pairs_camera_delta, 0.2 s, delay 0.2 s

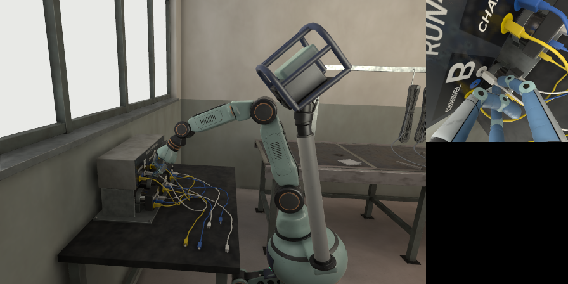R -269 141 1203, -59 78 23, 81 58 9, 16, tips 0 28 102, 9 4 146, -9 4 146. Base. Camera 599, 3 -97 -24

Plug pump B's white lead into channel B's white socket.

position x=-1 y=+0 z=+0 grip=+4 thumb thumb_x=+0 thumb_y=+0 thumb_z=+0 index index_x=-23 index_y=-8 index_z=-12 middle middle_x=+22 middle_y=-9 middle_z=-13 | base forward=+0 left=+0 turn_left=+0.0
